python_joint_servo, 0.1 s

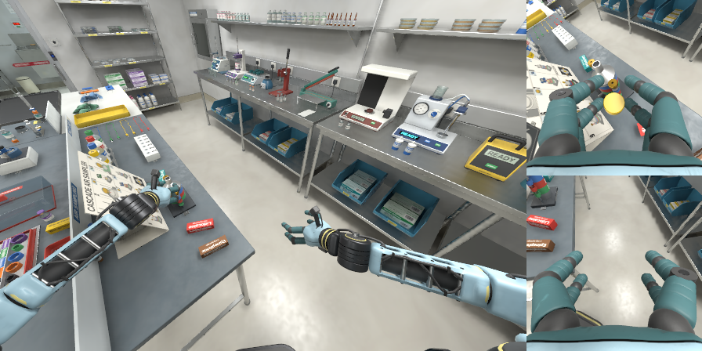R joints 23 68 -61 130 2 -40 153, 463 -162 160, 74 34 -58, 42 -91 1, 83, tips 19 -50 131, 19 49 131, -19 49 131, -19 -49 131. L joints 26 54 -38 108 14 -53 128, 615 301 220, 84 6 -53, -8 -96 -25, 26, tips 19 21 131, 19 -21 131, -19 -22 131, -19 22 131. Torso joints 841. Base. Camera 136 -8 698, 73 -7 -67, -10 -100 0
right.servo_j([0.402, 1.184, -1.071, 2.269, 0.032, -0.696, 2.669])
right.gripper.move(0.083)
right.move_thumb(0.019, -0.050, 0.131)
right.move_index(0.019, 0.049, 0.131)
right.move_middle(-0.019, 0.049, 0.131)
right.move_ring(-0.019, -0.049, 0.131)
left.servo_j([0.460, 0.947, -0.664, 1.883, 0.244, -0.921, 2.231])
left.gripper.move(0.026)
left.move_thumb(0.019, 0.021, 0.131)
left.move_index(0.019, -0.021, 0.131)
left.move_middle(-0.019, -0.022, 0.131)
left.move_ring(-0.019, 0.022, 0.131)
torso.move(0.841)
base.move(0.000, 0.000, 0.000)

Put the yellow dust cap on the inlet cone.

right.servo_j([0.402, 1.186, -1.071, 2.271, 0.032, -0.696, 2.670])
right.gripper.move(0.082)
right.move_thumb(0.019, -0.049, 0.131)
left.servo_j([0.588, 0.768, -0.632, 1.637, 0.235, -1.001, 2.360])
left.move_thumb(0.019, 0.022, 0.131)
left.move_index(0.019, -0.021, 0.132)
left.move_middle(-0.019, -0.011, 0.128)
left.move_ring(-0.019, 0.010, 0.128)
